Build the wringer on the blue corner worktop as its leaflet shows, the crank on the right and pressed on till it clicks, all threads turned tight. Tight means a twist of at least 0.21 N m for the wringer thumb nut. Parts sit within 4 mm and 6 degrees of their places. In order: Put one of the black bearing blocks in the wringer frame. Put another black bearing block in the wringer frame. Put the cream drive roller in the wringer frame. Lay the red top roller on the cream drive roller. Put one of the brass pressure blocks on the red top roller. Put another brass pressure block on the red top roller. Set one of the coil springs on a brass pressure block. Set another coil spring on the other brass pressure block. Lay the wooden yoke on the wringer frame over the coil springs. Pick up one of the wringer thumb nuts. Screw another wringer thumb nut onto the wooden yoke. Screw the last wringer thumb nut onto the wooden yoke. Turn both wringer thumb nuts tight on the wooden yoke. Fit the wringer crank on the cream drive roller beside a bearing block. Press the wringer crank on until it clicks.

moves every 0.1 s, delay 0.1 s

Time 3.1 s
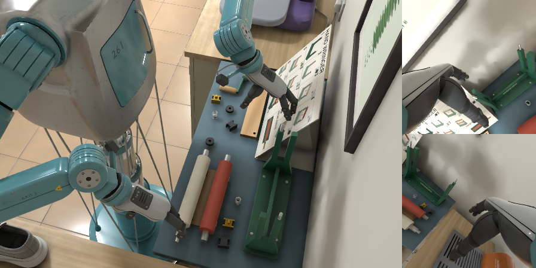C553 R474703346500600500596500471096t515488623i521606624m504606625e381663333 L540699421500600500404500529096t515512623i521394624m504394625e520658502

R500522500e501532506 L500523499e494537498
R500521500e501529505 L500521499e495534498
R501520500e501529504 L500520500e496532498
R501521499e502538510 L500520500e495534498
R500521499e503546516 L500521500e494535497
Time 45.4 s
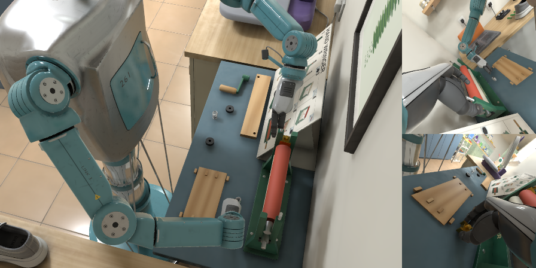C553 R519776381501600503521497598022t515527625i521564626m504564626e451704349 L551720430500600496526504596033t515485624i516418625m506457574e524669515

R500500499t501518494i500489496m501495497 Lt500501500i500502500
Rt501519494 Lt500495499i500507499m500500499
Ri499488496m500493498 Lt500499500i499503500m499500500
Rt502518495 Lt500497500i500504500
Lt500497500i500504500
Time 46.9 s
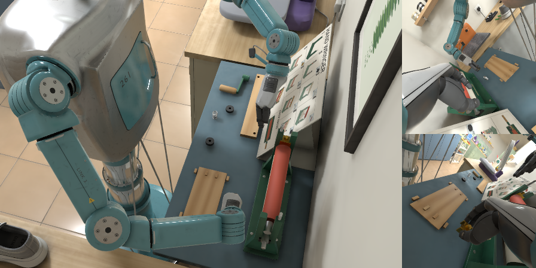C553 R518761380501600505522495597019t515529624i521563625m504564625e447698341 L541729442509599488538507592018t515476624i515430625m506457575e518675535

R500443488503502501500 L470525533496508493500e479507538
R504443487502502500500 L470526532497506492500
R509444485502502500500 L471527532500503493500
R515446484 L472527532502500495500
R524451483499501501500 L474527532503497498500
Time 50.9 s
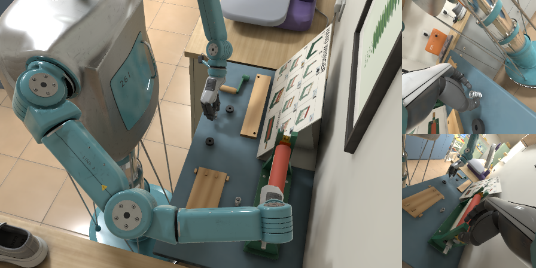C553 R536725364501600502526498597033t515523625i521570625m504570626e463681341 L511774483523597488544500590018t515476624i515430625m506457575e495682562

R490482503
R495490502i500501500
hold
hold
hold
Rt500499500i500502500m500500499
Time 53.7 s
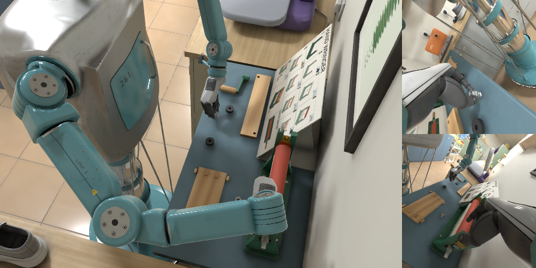C553 R533720365501600502526498597021t515522624i516572626m506544574e460680338 L511774484523597488544500590005t515468624i516441625m506457572e495682562

Rt500503499i500496499 L500499500t500496499i500503500m500500497
R497501504498500501500t500499500i500501500m500500501 L500495500m500500497
R493502509496500503500 L501489500m500500497
R487505516494499502500t500499501 L504475497
R483508521494498500500 L509460491
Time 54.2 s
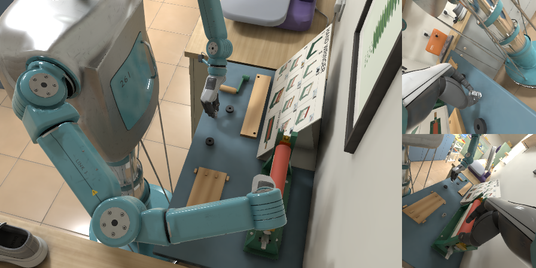C553 R531720367498600498526502597018t515524624i515569625m506544574e459681338 L511770484523597488544500590006t515468624i515439626m506456567e494679564

R482515524496496495500 L518453482499500499500
R485522524499493490500 L529453473499499498500t501496499i501505498
R489528522501492488500e480516496 L535455468498498497500t501495499
R493531521502493487500 L537456466497497496500
R495533520502494489500 L538457466497497497500t501496499i500503499
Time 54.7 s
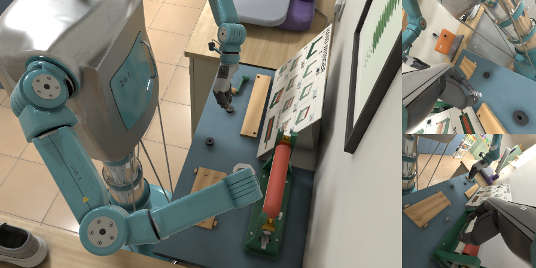C553 R524731380513599494516504599018t515524625i515570625m506544574e449689336 L524746471527595486542501591006t515469624i516440625m506456567e502674560

R497533520502496491500 L538457466498496498500e525492475
R499533520501497494500 L538458465499496499500e527489471
R500533519501498496500 L538459464500496499500
R500532519 L538460463500495501500t501495499i501504499
R500529518 L538460461501495502500t501494499i501505499
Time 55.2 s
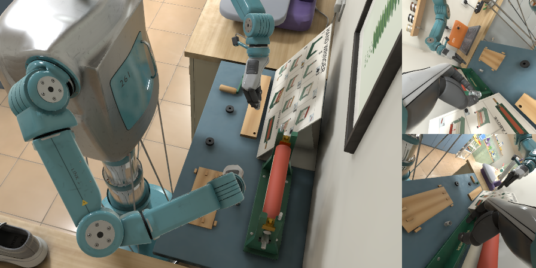C553 R524749391526597498510500599018t515524625i515570625m506544574e447698341 L545723452530594487536502593006t516469624i516440625m506456567e516670543

R500524517 L534466457502496503500t501493498i501506498m500499499
R500519515 L530473454502496503500t501492498i501508498m500499498
R499514511 L520486459502496502500i501509497m500499498
R499511508 L510498468502496502500t501491497i501510497m500500498
R499506505 L503503482m500500498
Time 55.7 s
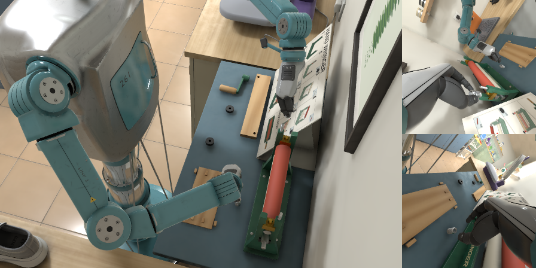C553 R523760398526597498510500599018t515524625i515570625m506544574e448703347 L560709430525596492528500596006t516468624i516440625m506455565e525665517

L501502493t500492498i501507498
Lt500495499i500504499
Lt500497499i500503499m500500501
L499501500t501496499m500500502
L499510501499500499500m500501503e500501503
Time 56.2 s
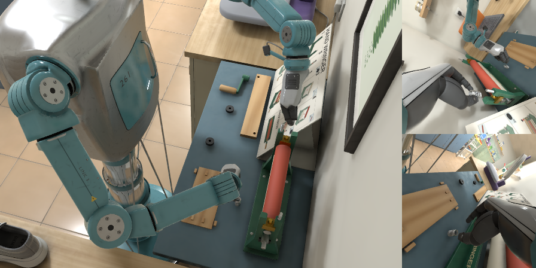C553 R523761399526597498510500599018t515524625i515570625m506544574e448703347 L560710427525597493527500596006t515468624i515440625m506455564e525665516

L499521501499500497500
L499524501499500497500
L499521501
L499517501
L500514500
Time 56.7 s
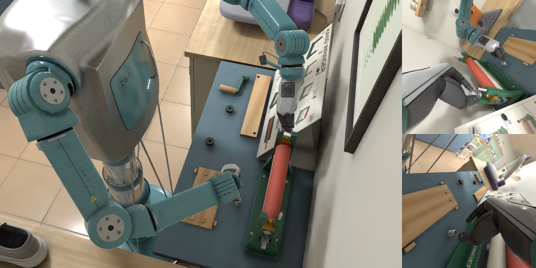C553 R523761399526597498510500599018t515524625i515570625m506544574e448703347 L560720427528596492527500596006t516468624i515439625m506456566e524670517

L500513500
L500513500
L500512500
L500510500
L500506500
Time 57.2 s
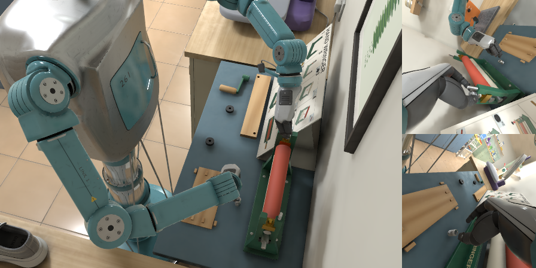C553 R523761399526597498510500599018t515524625i515570625m506544574e448703347 L560727427528596492527500596006t516468624i515439625m506456566e523673516

hold
hold
R503510500 Lt500497499m500500501
R505520499 Lt500499500i500501500
R506524499 L500501500t500501500i500499500m500500499
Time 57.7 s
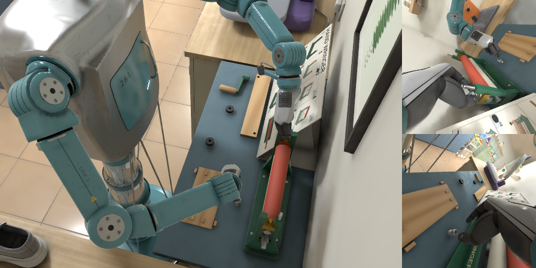C553 R524764399526597498510499599018t515524625i515570625m506544574e449704349 L560728427528596492527500596006t516468624i515439625m506456566e523674516

R506522499499500500500 L500498500t500501500i500499500m500500499
R504518500 L500486500t500502500i500498500
R503513500 L500473500t500502500i500497500
R501507500 L500470500t500505500i499495500m500500501
L500475500t500510500i500490500m500501503
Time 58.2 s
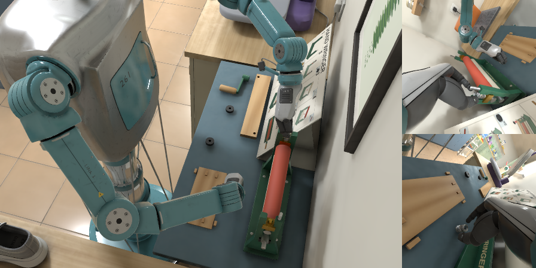C553 R527773399526597497510500599018t515524625i515570625m506544574e451707353 L560720427528596492527500596010t515471624i515436625m506456566e524670517

R500500500 L500485500t500514500i500486500m500502504
L500494500t500517500i500483500m500502504
Lt500513500i500487500m500499505
Li500492500m500498504
hold
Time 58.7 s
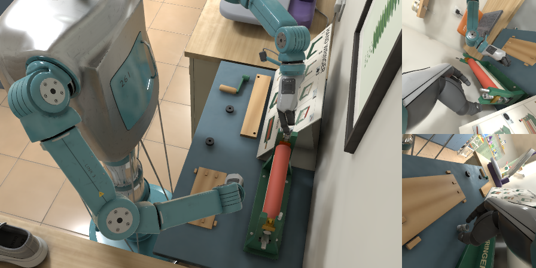C553 R527773399526597497510500599018t515524625i515570625m506544574e451707353 L560715427528596492527500596039t515491624i515416626m506458572e524668517

hold
Rt500505500i500497500 Lm500500501
Rt500506500i500496500
Rt500506500i500496500
Rt500505500i500496500
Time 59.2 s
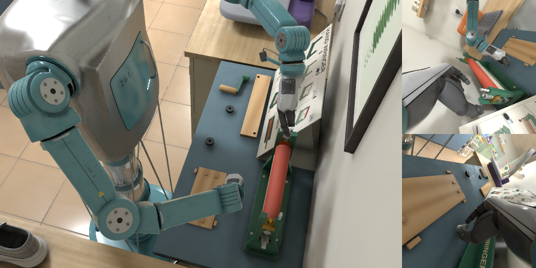C553 R527773399526597497510500599011t515529625i516566625m506544574e451707353 L560715427528596492527500596043t515493624i515414626m506457574e524668517

Rt500505500i500496500
Rt500505500i500495500
Rt500505500i500495500
Rt500502499i500498499
Rt501506498i501494498m500500498
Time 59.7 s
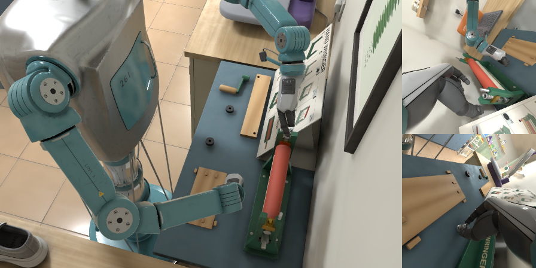C553 R527773399526597497510500599005t515533625i515563626m506544574e451707353 L560715427528596492527500596043t515493624i515414626m506457574e524668517

Rt501510496i502491497m500500497
R500499500t501511496i501491497m500500497 L502499504499499499500
R500494500i501490497m500500497 L506495517498496498500e498495519
R501485499m500500497 L510492533498491497500e495492534
R502471498500501501500t500509498m500500497 L512492549496485498500e488494549
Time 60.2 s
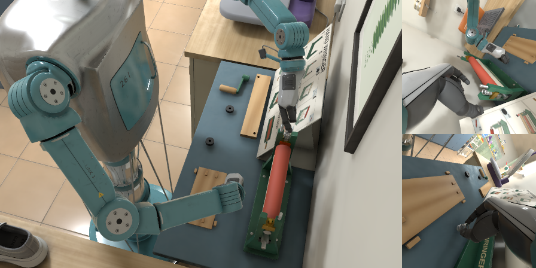C553 R527770399526597497510500599004t515534624i516562625m506544570e451706352 L562713434531595492520502598043t515493624i515414626m506457574e523666525

R503458494500502501500t500506499i501494499m500500497 L510497558494479499500
R506450487500503501500t500505499i500496499m500500497 L504505558494475501500
R507448482500504502500t501506498i501495498m500500497 L497515553494474504500
R509447478501505502500t501507498i501493498 L494522546494474506500
R510448476501506502500t501508498i501492498m500501498 L492527542494473506500
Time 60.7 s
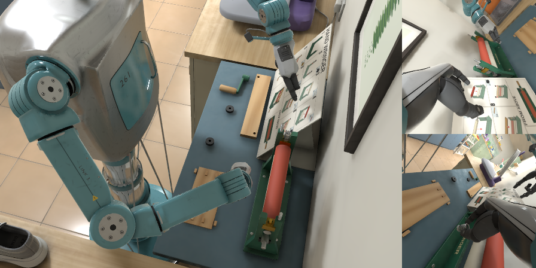C553 R530745391524597495517501599004t515534624i516562625m507544565e452696343 L563718463530595496476512596043t515493624i515414626m506457574e511667552

R511449474500505501500t501509498i501491498m500501498e506475484 L490531539495473507500
R512451472500504500500e506474486 L489535536496473507500
R513453469500504499500t501506498i501495498 L489539534496473508500
R514457466500504499500t501504499i500496499m500499501 L490542532496473508500
R515465464500503499500m500499502 L490546531496473508500
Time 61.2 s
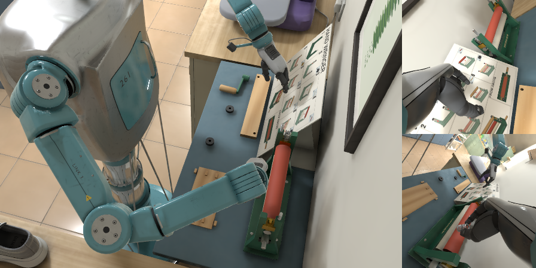C553 R536719375523597494525500597005t515534624i515562625m507545564e455684336 L557737483518598500431513571043t515493624i515414626m506457574e499674562

R515473466500502498500m500499502 L491548528496473508500
R512482473i501495499m500500502 L494549525497473508500
R509490480 L496546521498475507500
L498537515498480506500
L500526509499486504500e501511493
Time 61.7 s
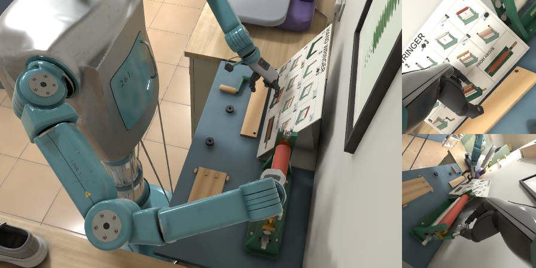C553 R542710362525597494527499596005t515533624i516562626m507544566e458678335 L554762495504600499406504533043t515493624i515414626m506457574e494685561

R500500500 L500513504500493502500
R500500499
hold
hold
R500512500
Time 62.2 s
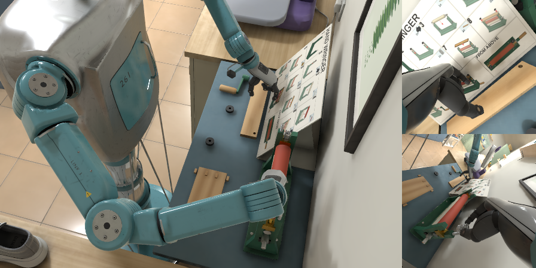C553 R542710362525597493527500596005t515533624i516562626m507544566e458678335 L554765496502600499404502527043t515493624i515414626m506457574e494686560

R500523500500501501500
R500524500
R500519500
R500516500
R500515500
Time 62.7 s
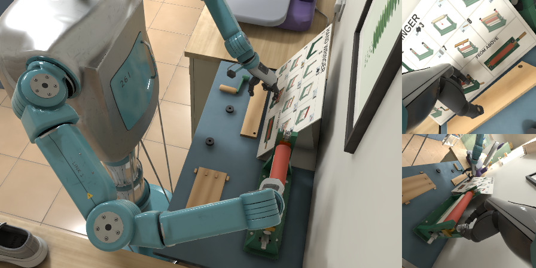C553 R542721362524597493528500596005t515533624i516562626m507544566e457682337 L554765496502600500404502527043t515493624i515414626m506457574e494686560

R500513500
R500512500
R500511500
R500510500
R500506500
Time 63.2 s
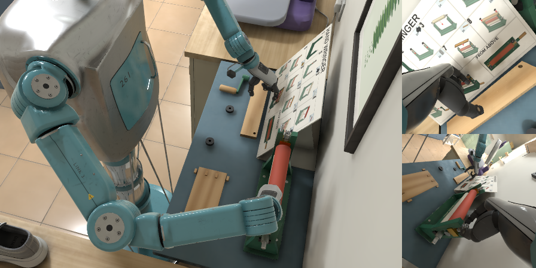C553 R542727362524597493528500596005t515533624i516562626m507544566e456685338 L554765496502600500404502527043t515493624i515414626m506457574e494686560

hold
hold
Rt501504499i500497499 L495510502
Rt500501500i500499500 L490520503
Rt500499500i500501500 L487523504
